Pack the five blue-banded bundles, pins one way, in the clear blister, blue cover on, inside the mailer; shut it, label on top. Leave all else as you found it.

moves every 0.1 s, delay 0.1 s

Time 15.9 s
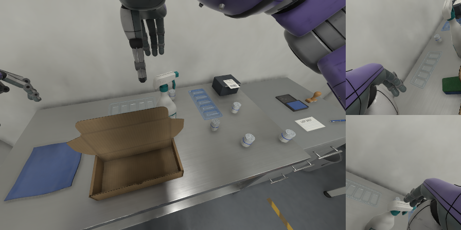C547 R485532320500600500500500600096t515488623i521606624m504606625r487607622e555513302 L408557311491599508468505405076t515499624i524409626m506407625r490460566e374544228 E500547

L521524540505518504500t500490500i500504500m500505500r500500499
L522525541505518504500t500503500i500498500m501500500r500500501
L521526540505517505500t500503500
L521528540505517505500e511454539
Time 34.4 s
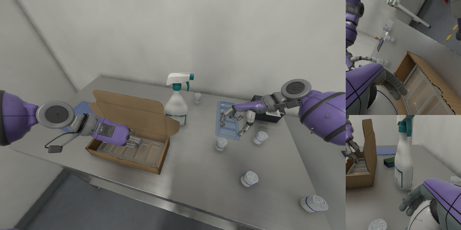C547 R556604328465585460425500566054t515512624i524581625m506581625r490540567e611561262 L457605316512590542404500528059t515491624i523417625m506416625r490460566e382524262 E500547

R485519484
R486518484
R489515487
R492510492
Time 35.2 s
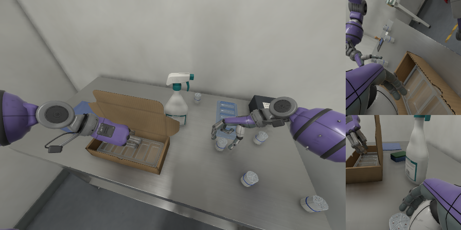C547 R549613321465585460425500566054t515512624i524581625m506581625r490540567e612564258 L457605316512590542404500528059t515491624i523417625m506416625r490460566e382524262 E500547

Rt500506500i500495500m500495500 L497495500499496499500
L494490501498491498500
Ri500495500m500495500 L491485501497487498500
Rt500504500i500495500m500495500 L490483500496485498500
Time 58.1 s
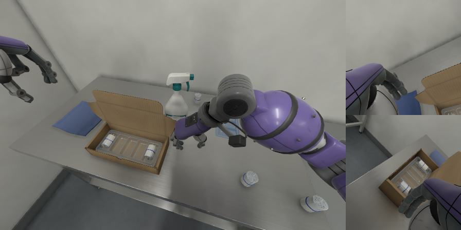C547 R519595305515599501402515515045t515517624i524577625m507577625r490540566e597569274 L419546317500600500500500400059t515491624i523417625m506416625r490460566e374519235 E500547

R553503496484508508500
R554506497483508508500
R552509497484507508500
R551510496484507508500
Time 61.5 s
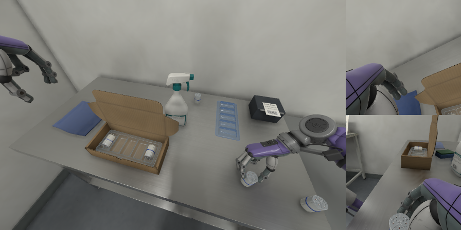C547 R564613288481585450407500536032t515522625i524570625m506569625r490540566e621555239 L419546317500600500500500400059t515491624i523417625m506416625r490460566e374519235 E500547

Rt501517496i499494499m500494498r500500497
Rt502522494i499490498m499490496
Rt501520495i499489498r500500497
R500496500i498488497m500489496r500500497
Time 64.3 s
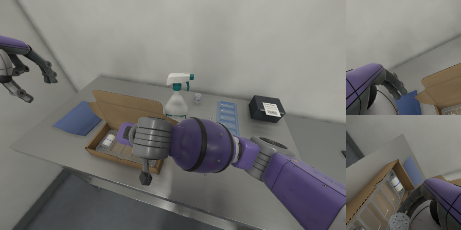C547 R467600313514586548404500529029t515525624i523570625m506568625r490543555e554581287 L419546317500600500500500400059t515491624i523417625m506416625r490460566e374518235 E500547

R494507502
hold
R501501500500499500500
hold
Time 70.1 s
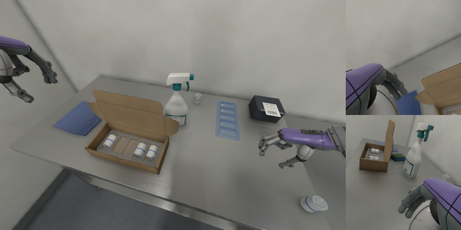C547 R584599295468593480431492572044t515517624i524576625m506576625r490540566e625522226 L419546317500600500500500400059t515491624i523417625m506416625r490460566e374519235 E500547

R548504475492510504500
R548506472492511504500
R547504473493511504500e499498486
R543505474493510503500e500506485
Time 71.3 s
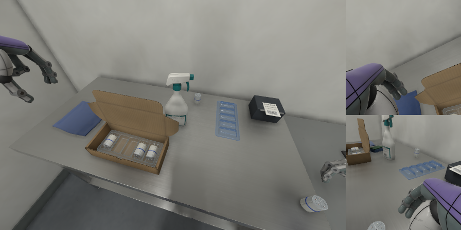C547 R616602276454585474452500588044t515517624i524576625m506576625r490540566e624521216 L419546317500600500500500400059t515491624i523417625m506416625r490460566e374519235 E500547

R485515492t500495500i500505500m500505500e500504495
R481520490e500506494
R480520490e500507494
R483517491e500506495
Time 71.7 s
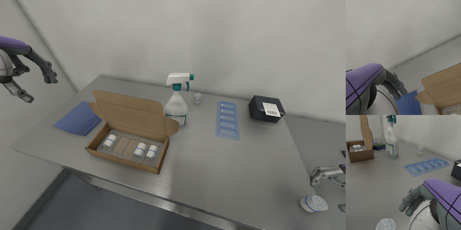C547 R609609272454585474452500588053t515513624i524581625m506581625r490540566e624523214 L419546317500600500500500400059t515491624i523417625m506416625r490460566e374519235 E500547

R487513493500500500500e500506496
R493507496
hold
hold
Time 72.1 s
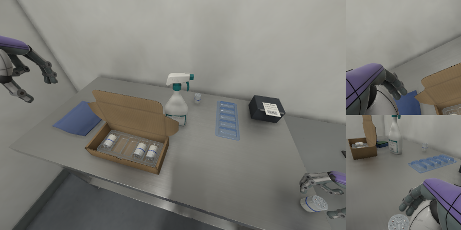C547 R605613270454585474452500587053t515513624i524581625m506581625r490540566e624524213 L419546317500600500500500400059t515491624i523417625m506416625r490460566e374519235 E500547

hold
Rt500506500i500495500m500495500
hold
Rt500506500i500495500m500495500
Rt500504500i500495500m500495500
Rt500504500i500495500m500495500
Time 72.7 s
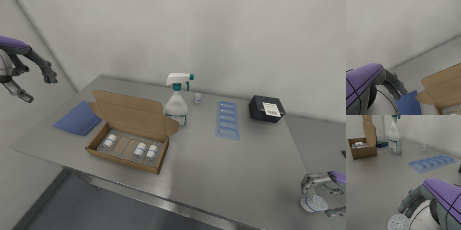C547 R605613270454585474452500588042t515519624i524576625m506576625r490540566e624524213 L419546317500600500500500400059t515491624i523417625m506416625r490460566e374519235 E500547

Ri500495500m500495500
Rt500504500i500495500m500495500
Rt500504500i500495500m500495500
Rt500499500i499500500m500495500
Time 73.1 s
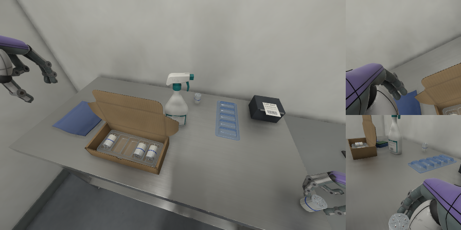C547 R605613270454585474452500588033t515522625i524570626m506569625r490540566e624524213 L419546317500600500500500400059t515491624i523417625m506416625r490460566e374519235 E500547

Rt500501500i500499500m500499500
Rt501510498i499495499m500497499r500500499
Rt501519496i499491498m500494498r500500497
Rt501517496m500494497
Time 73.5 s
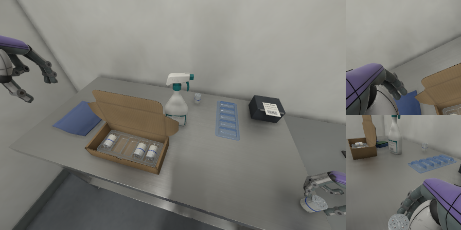C547 R605613270454585474452500588031t515522624i524569626m506568625r490540565e624524213 L419546317500600500500500400059t515491624i523417625m506416625r490460566e374519235 E500547

Rt501517496i499491498m499492497r500500497
R500496500i499490498r500500497
R500488500t501517496
R499476500r500500497
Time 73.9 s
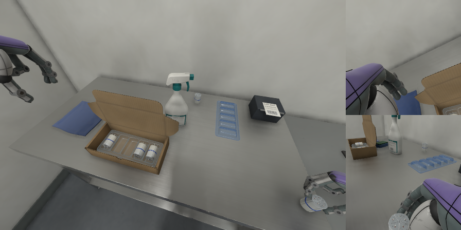C547 R605612270454585474452500588030t515523624i524569626m506567625r490540561e624523211 L419546317500600500500500400059t515491624i523417625m506416625r490460566e374519235 E500547

R497466501t502518496r500501497
R492458505499500501500t502519495i499490497
R484454511498499502500t502520495i499489497m500492497r500501498
R478453514497499502500t502522494i498488497m500491497r500501498
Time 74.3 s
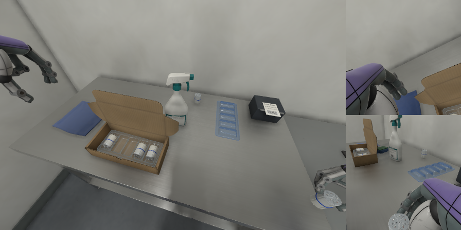C547 R603596272453584474452501587029t515523624i524568625m506567625r490541558e621517206 L419546317500600500500500400059t515491624i523417625m506416625r490460566e374519235 E500547

R476454516496499502500
R475454516497500503500r500501499
R475454516497500503500i499488497r500501499
R475452517497500503500
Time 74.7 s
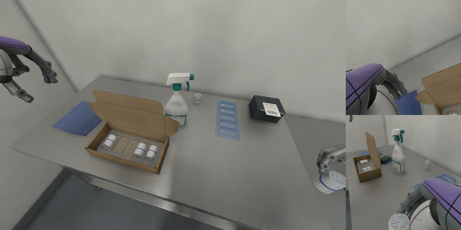C547 R593577278451582469451503587029t515523624i523568626m506567625r490542556e620512205 L419546317500600500500500400059t515491624i523417625m506416625r490460566e374518235 E500547

R475453516497499503500
R475453516497499503500
R475453516497499502500
R472456517497499502500
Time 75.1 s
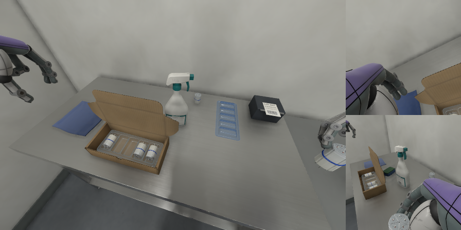C547 R582556285450579465449506586029t515523624i524568626m506567625r490543556e621512210 L419546317500600500500500400059t515491624i523417625m506416625r490460566e374518235 E500547

R467460518499499501500
R460473517502497499500
R453491515507494496500
R449508514510493494500
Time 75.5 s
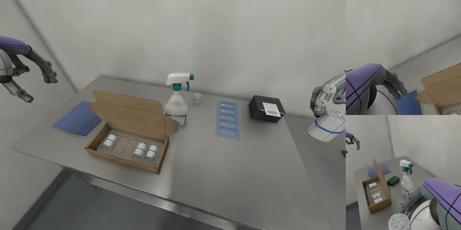C547 R567542292452580463446506584029t515523624i524568626m506567625r490543556e625519223 L419546317500600500500500400059t515491624i523417625m506416625r490460566e374518235 E500547

R449519512512492493500
R449525510513492492500
R450526510513492492500
R450526509514492492500
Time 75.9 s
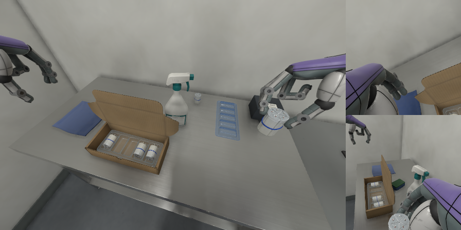C547 R546551297466590473437500578029t515523624i524568626m506567625r490543556e624538243 L419546317500600500500500400059t515491624i523417625m506416625r490460566e374518235 E500547

R449526509514492491500
R449527509514492491500
R450526509513492491500
R451526508513492491500
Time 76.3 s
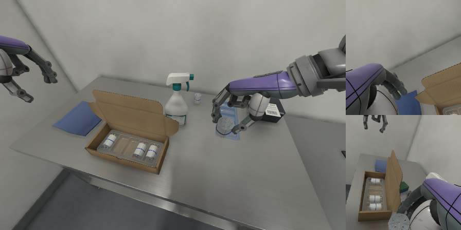C547 R526562302480597488428494569029t515523624i524568626m506567625r490543556e612553266 L419546317500600500500500400059t515491624i523417625m506416625r490460566e374518235 E500547

R450527508513492491500
R450528508513491491500
R451528509513491491500e455515534
R451529509513492491500
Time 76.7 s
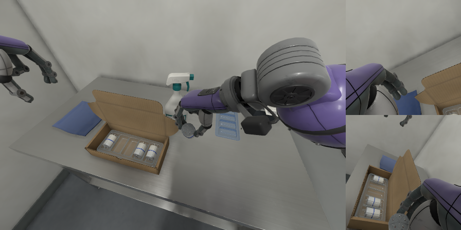C547 R505573306493600504419492558029t515523624i524568626m506567625r490543556e592561283 L419546317500600500500500400059t515491624i523417625m506416625r490460566e374518235 E500547

R453529509513492491500
R452529508513491492500
R452529508513492491500
R451530508514492491500
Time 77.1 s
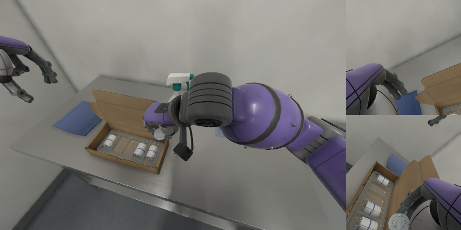C547 R485585310504597522412493547029t515523624i524568626m506567625r490543556e572566292 L419546317500600500500500400059t515491624i523417625m506416625r490460566e374518235 E500547

R452530509514491491500
R455529509513491491500
R458528508512492491500e458502505
R464525507510494493500e465500503
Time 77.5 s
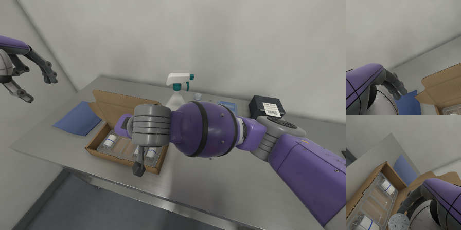C547 R465596314512590541406497535029t515523624i524568626m506567625r490543556e552569295 L419546317500600500500500400059t515491624i523417625m506416625r490460566e374518235 E500547

R473519506508495495500
R484513504505497497500
R494507502502498498500
R500503501
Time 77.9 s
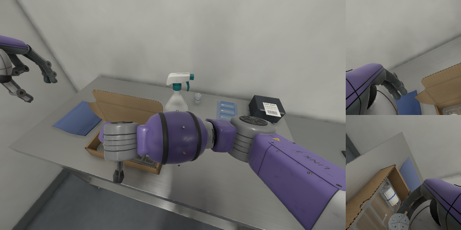C547 R454602317515585551404500529029t515523624i524568626m506567625r490543556e544569295 L419546317500600500500500400059t515491624i523417625m506416625r490460566e374518235 E500547

hold
hold
hold
hold
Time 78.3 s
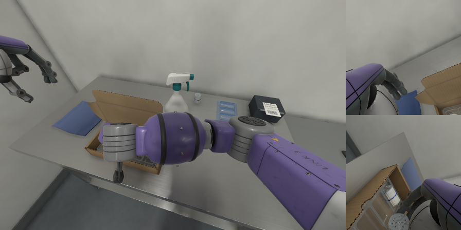C547 R455602317515585551404500529029t515523624i524568626m506567625r490543556e544569295 L419546317500600500500500400059t515491624i523417625m506416625r490460566e374518235 E500547

hold
R501501500
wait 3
R499511500
R499521500
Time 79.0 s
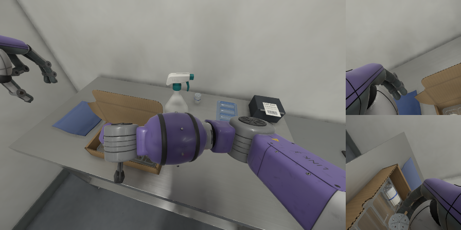C547 R455603317515585551404500529029t515523624i524568626m506567625r490543556e545570295 L419546317500600500500500400059t515491624i523417625m506416625r490460566e374519235 E500547

R500525500
R500522500t503522494i498487496
R500517500
R500510500
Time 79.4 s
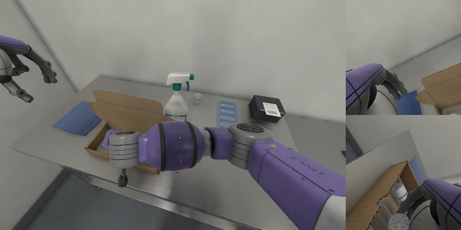C547 R455613317516585551404500529029t515523624i524568625m506567625r490543556e545574292 L419546317500600500500500400059t515491624i523417625m506416625r490460566e374519235 E500547

R500505500
hold
hold
Rt501517496i499491498m500494498
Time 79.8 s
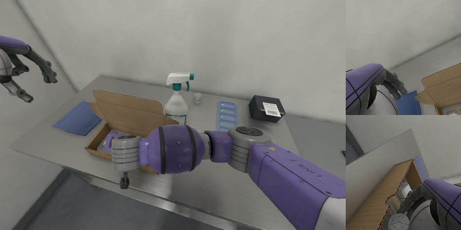C547 R455614317515585551404500529029t515523624i524568625m506566625r490543556e545574292 L419546317500600500500500400059t515491624i523417625m506416625r490460566e374519235 E500547

Rt500506499i500497499m500498499
Rt500499500i500501500m500501500
Rt500499500i500501500m500501500
Rt500499500i500502500m500502500
Rt500498500i500502500m500503500
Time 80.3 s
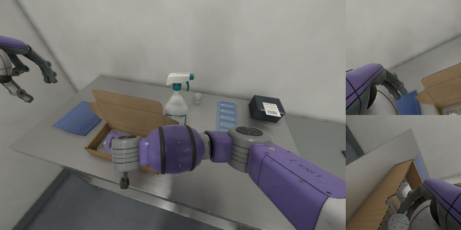C547 R455614317515585551404500529033t515521625i524570625m506568625r490543556e545574292 L419546317500600500500500400059t515491624i523417625m506416625r490460566e374519235 E500547

Rt500495500i500506500m500507500r500499502
Ri500507500m500507500r500499505
Rt500497500i500505500r500499506
Ri500501500r500499506
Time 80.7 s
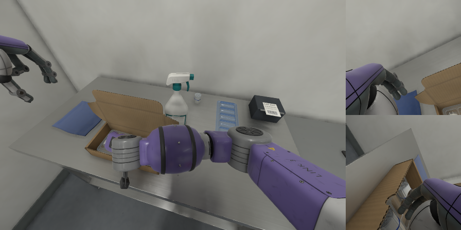C547 R455614317515585551404500529044t515517625i524576625m506575625r490542559e545574292 L419546317500600500500500400059t515491624i523417625m506416625r490460566e374519235 E500547

Rr500499505
Rr500499504
hold
hold
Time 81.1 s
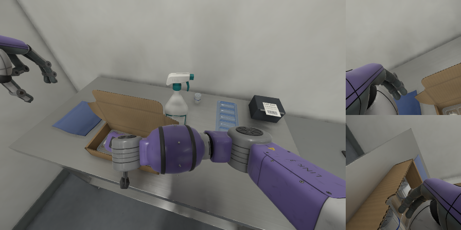C547 R455614317515585551404500529045t515516624i524576625m506576625r490540566e545574292 L419546317500600500500500400059t515491624i523417625m506416625r490460566e374519235 E500547

R500498500
R500489500
R500478500t500501500
R500467500e498483509
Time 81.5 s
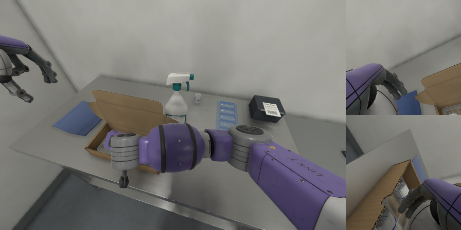C547 R455610317515585551404500529045t515516625i524576625m506576625r490540566e545573293 L419546317500600500500500400059t515491624i523417625m506416625r490460566e374519235 E500547

R502459501499501501500e499479511
R505450504499503503500e501478512
R509450506499505504500e504480510
R512446507499505505500e505479510
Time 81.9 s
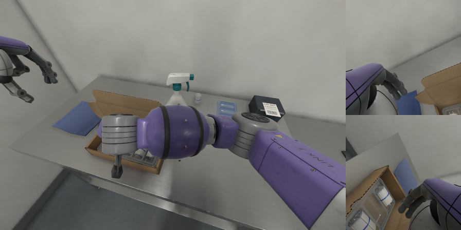C547 R457591318514586549405497532044t515517625i524576625m506576625r490540566e546564298 L419546317500600500500500400059t515491624i523417625m506416625r490460566e374519235 E500547

R512447507498505505500e505478509
R512448507498506505500e504478509
R512447508498506505500
R512447508498506505500
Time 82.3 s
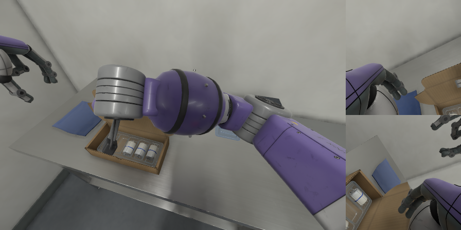C547 R462568321511588546409490540044t515517625i524576625m506576625r490540566e547555301 L419546317500600500500500400059t515491624i523417625m506416625r490460566e374519235 E500547

R513447508498506505500e503472507
R517452511498508506500e513463507
R523455516497511507500e524456506
R529468521495513508500e527470502
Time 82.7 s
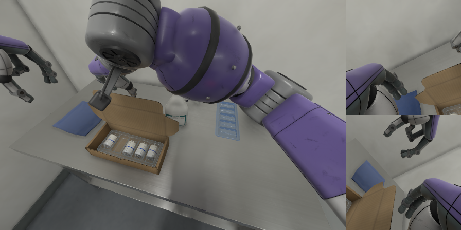C547 R469548326508590542415484551044t515517625i524576625m506576625r490540566e553540304 L419546317500600500500500400059t515491624i523417625m506416625r490460566e374519235 E500547

R532482523493515508500e524490499
R534494525493516507500
R534498526493516506500
R534500526493516506500
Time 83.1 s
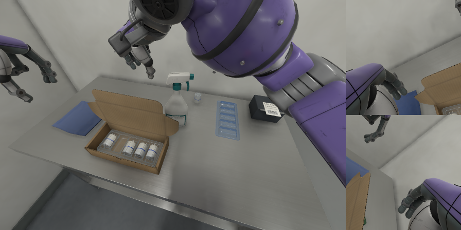C547 R483542335506595531431482570044t515517625i524576625m506576625r490540566e562538303 L419546317500600500500500400059t515491624i523417625m506416625r490460566e374518235 E500547

R535502526493516507500
R535502525493516507500
R534501525493516507500
R534501526493516506500
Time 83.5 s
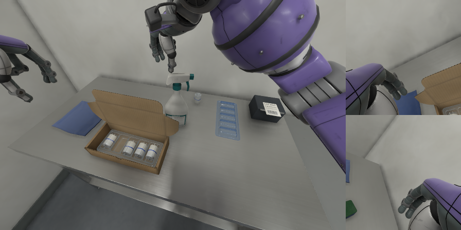C547 R497543345501598519451484586044t515517625i524576625m506576625r490540566e570541301 L419546317500600500500500400059t515491624i523417625m506416625r490460566e374518235 E500547

R535501526493516506500
R535501526493517507500
R536501526494517507500
R534502525494516506500e510497496
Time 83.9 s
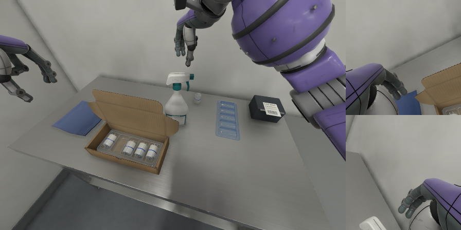C547 R512544356495599509474490596044t515517625i524576625m506576625r490540566e575541299 L419546317500600500500500400059t515491624i523417625m506416625r490460566e374518235 E500547

R534503525494516506500e510496496
R533509525494516507500
R531518523496516508500
R528529521498516509500
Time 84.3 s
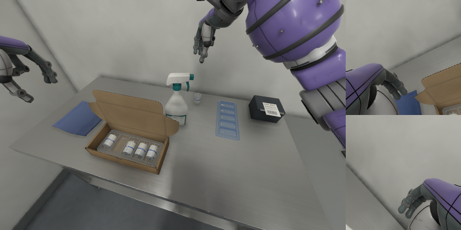C547 R525548366486599503498497600044t515517625i524576625m506576625r490540566e579542297 L419546317500600500500500400059t515491624i523417625m506416625r490460566e374519235 E500547

R525538519500515510500
R522546517502515511500
R518549516503514510500
R516550515503513510500
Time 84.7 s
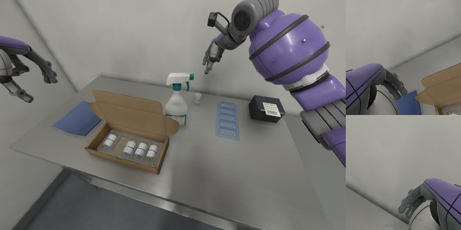C547 R534566374472596508520497598044t515517625i524576625m506576625r490540566e584555292 L419546317500600500500500400059t515491624i523417625m506416625r490460566e374519235 E500547

R517551515503513510500
R517550514503513510500
R516550514503513510500
R515547513503513509500
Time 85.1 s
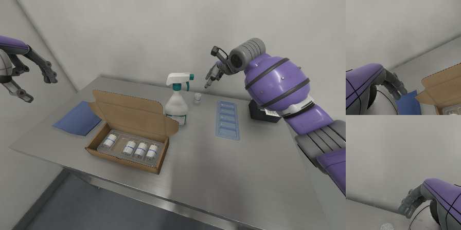C547 R541587381461590518538498592044t515517625i524576625m506576625r490540566e585567285 L419546317500600500500500400059t515491624i523417625m506416625r490460566e374519235 E500547

R514544512503512508500
R511533509502509507500
R507524506501506505500
R504512504501504502500
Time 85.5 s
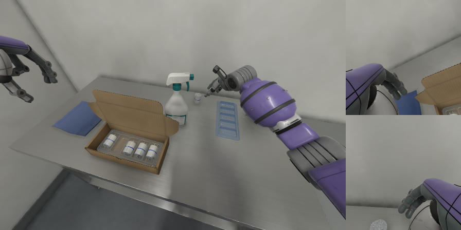C547 R545601385455585526550500586044t515517625i524576625m506576625r490540566e583574282 L419546317500600500500500400059t515491624i523417625m506416625r490460566e374519235 E500547

R501504501
R500500500
hold
R499501501t500497500i500503500m500503501
